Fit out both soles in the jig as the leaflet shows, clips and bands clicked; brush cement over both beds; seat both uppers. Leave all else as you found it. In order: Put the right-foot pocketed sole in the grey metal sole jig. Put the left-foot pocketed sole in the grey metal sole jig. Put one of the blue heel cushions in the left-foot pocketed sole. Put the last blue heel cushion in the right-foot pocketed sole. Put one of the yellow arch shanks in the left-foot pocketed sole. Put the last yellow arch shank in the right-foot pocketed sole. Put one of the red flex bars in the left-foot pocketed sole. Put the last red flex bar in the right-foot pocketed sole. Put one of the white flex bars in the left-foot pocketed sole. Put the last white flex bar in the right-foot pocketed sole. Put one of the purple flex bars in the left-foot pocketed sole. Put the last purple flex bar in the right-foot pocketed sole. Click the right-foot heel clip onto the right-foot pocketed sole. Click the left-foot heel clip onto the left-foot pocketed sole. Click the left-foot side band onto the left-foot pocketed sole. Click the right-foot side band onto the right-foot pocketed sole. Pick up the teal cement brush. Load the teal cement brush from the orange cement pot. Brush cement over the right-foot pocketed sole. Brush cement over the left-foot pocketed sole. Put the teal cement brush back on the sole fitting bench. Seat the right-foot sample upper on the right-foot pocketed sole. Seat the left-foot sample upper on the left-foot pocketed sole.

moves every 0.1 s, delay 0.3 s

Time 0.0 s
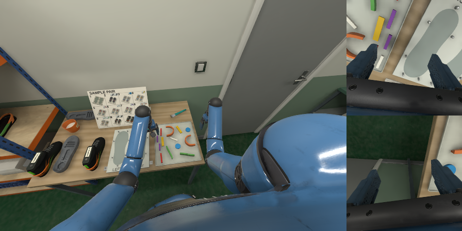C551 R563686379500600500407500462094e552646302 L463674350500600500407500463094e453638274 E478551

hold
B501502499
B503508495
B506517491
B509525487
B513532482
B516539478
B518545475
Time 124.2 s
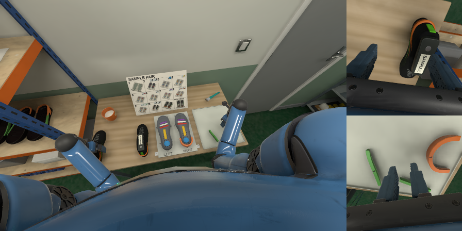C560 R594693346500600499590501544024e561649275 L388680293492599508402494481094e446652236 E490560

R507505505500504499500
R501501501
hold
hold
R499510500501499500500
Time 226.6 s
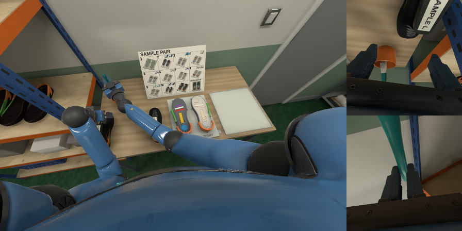C560 R403624385438490578421502438015e503629292 L405641330479585548403487479094e439650252 E490560

hold
hold
hold
hold
hold
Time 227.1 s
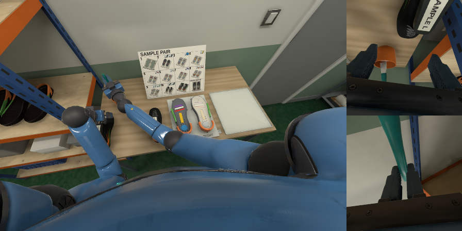C560 R403624385438490578421502438015e503629292 L405641330479585548403487479094e439650252 E490560

hold
hold
hold
hold
hold
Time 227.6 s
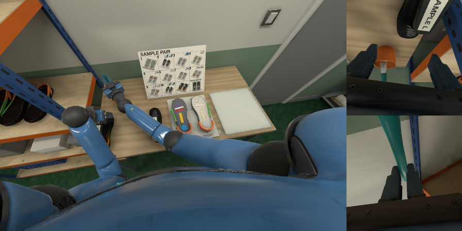C560 R403624385438490578421502438015e503629292 L405641330479585548403487479094e439650252 E490560

hold
hold
hold
hold
R503487501
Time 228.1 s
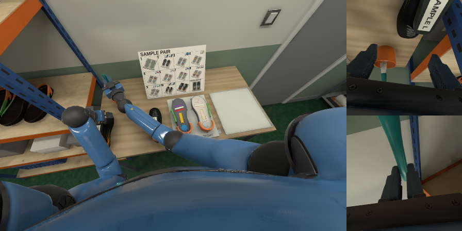C560 R403624385438490578421502438015e503629292 L405641330479585548403487479094e439650252 E490560

R505475501499500500500
R510479501498499498500
R517490501497498497500
R521496501496498497500
R522498501496498497500
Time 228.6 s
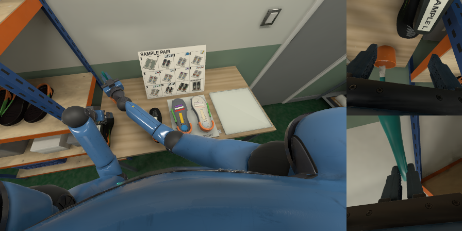C560 R404617385438491578422502438015e505630291 L405641330479585548403487480094e439650252 E490560

R524499502496498496500
R534502503494497494500
R542506503493496493500
R546508503492496492500
R548509503492496491500
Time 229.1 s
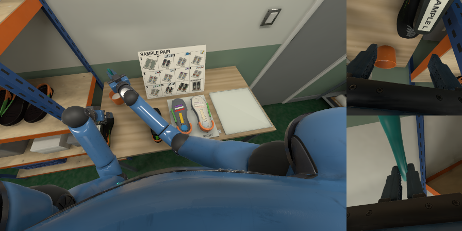C560 R417616386435502576424502435015e515636290 L405641330479585548403487480094e439650252 E490560

R548510502492495491500
R547512503492495492500
R547513503492496491500
R548514504492496491500
R548516504492496491500
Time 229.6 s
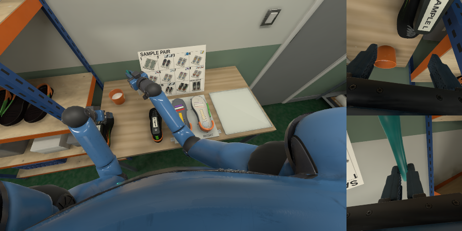C560 R443621388431524568431503428015e528641290 L405641330479585548403487480094e439650252 E490560

R548518504493497491500
R548520503493497490500
R545521503493497491500
R535521503495497493500
R524519502496498495500
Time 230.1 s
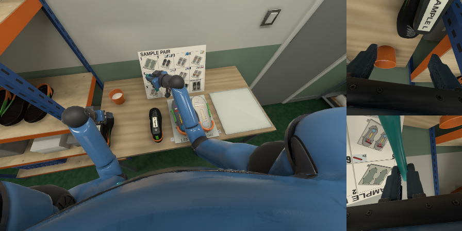C560 R469629389431544558437504422015e538643291 L405641330479585548403487480094e439650252 E490560

R512511501
hold
hold
hold
hold
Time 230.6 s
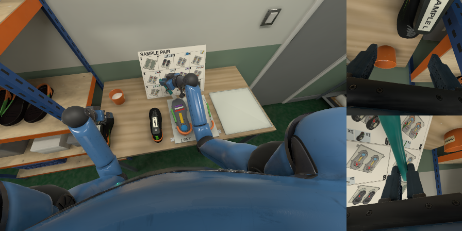C560 R483638390434554552441504420015e542644292 L405641330479585548403487480094e439650252 E490560

R501507500500500499500
R501514500
R500515500
R501511500
R507506499
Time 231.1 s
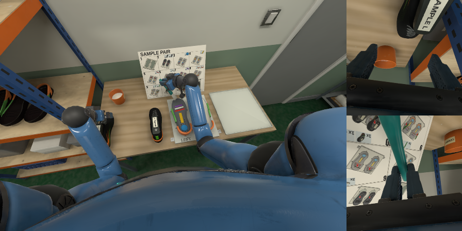C560 R483640390434555552441505420015e542644291 L405641330479585548403487479094e439650252 E490560

R514502499501500501500
R516501496
R517501495500501500500
R516501499499507500500
R516501504499514500500
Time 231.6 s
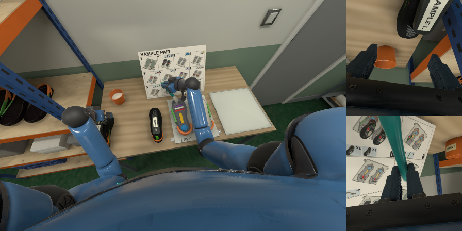C560 R487644390434554552441505420015e544645288 L405641330479585548403487480094e439650252 E490560

R518502508499520499500
R521502509499525499500
R525502502498527499500
R529503494497528498500
R530503489497529498500
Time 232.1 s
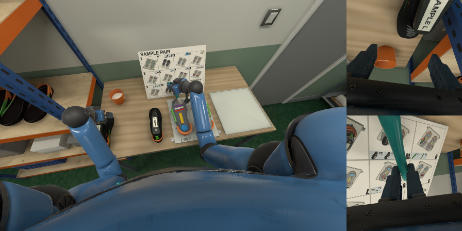C560 R497645391449555566423504436015e545647282 L405641330479585548403487479094e439650252 E490560

R526503485497527498500
R514503474498517498500
R502503463498506498500
R491503458498494498500
R485503458498484498500
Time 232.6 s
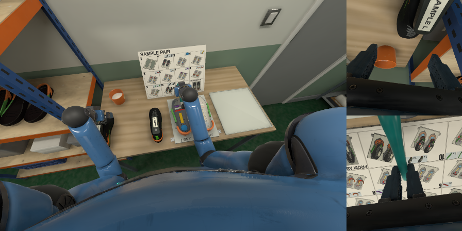C560 R511647386488560579402505481015e545650273 L405641330479585548403487479094e439650252 E490560

R489502458499483498500
R496502459499489497500
R509503467499503497500
R520502476499516498500
R519501483500517499500
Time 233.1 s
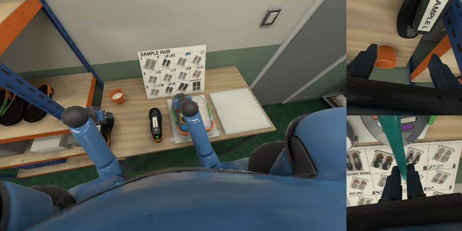C560 R507648363478563575406508466015e552652256 L405641330479585548403487480094e439650252 E490560

R514500488501513500500
R510500490501511501500
R509500491501512501500
R514500494501517501500
R520500496500522501500
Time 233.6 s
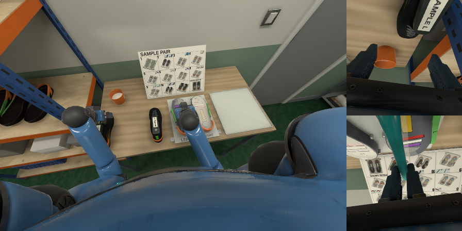C560 R515649352497563578401510488015e557651249 L405641330479585548403487479094e439650252 E490560

R521500496500525501500
R520500494500525501500
R516499492501521502500
R512499492501517503500
R507500495501510502500
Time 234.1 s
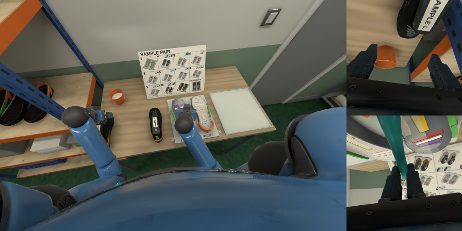C560 R525649349525562574404508526015e555652253 L405641330479585548403487479094e439650252 E490560

R502500498
hold
hold
R495500504499493498500
R490500507499485496500
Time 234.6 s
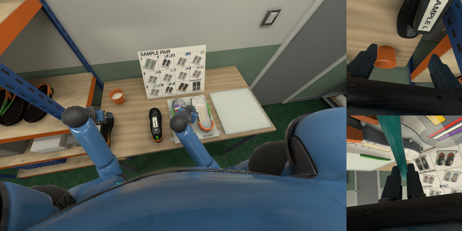C560 R529649346538562569411504545015e553652254 L405641330479585548403487479094e439650252 E490560

R485500507500480497500
R481500507501477498500
R479499505501475499500
R480499503501476500500
R484499505501480500500
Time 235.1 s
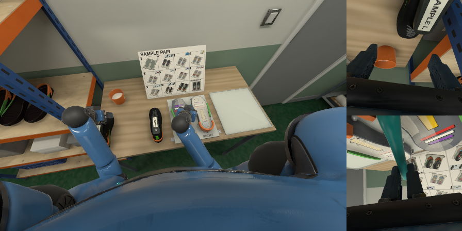C560 R524649349523561575403509523015e556651251 L405641330479585548403487480094e439650252 E490560

R488500507501485500500
R490500509502487499500
R489500512502488499500
R482499517501484501500
R477498522502481502500
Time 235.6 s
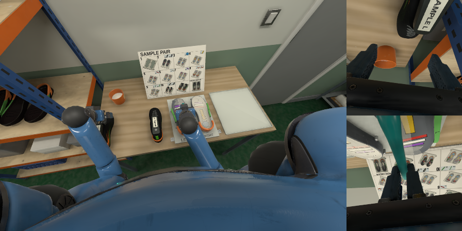C560 R515649352495560580401510486015e558651247 L405641330479585548403487479094e439650252 E490560

R487497531503492503500
R500497539502506504500
R509497541502514503500
R514497541503516502500
R511497541504510502500
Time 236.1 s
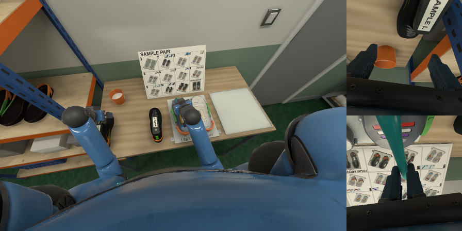C560 R507648366477556579406508467015e552652257 L405641330479585548403487479094e439650252 E490560

R503496539504499502500
R490496528505486502500
R478496517505477502500
R472495510504473503500
R471495506504472503500
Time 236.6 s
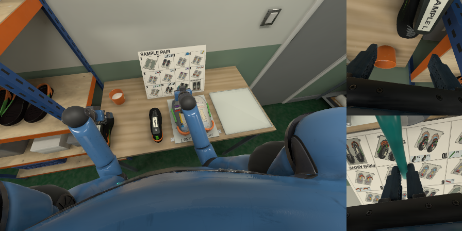C560 R510646388484551585403505478015e547650271 L405641330479585548403487479094e439650252 E490560

R473496499504472502500
R477498492502474501500
R481498490501477501500
R483498492502482502500
R484498498502490501500
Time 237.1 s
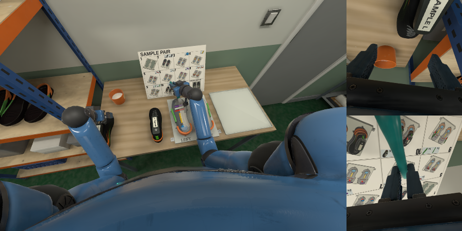C560 R496645391442544569425504434015e547648279 L405641330479585548403487480094e439650252 E490560

R484499503
R483499504501499501500
R486498502
R498499500
R510500498500500501500
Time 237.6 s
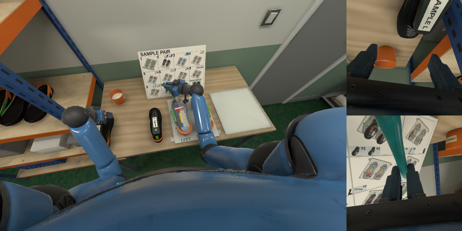C560 R486644390428541556441505420015e546647284 L405641330479585548403487479094e439650252 E490560

R516501496
R517501495500501500500
R516501498500507500500
R516502504499514500500
R518502508499520499500
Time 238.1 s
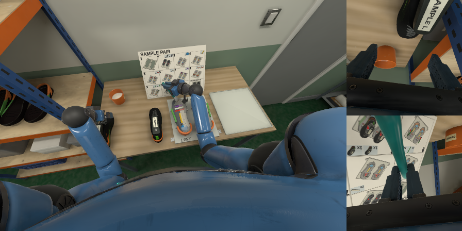C560 R489644389427540556441505420015e547648282 L405641330479585548403487480094e439650252 E490560

R521502509499525499500
R525503502498528499500
R529503494497528499500
R529503490497528498500
R526503486497527498500
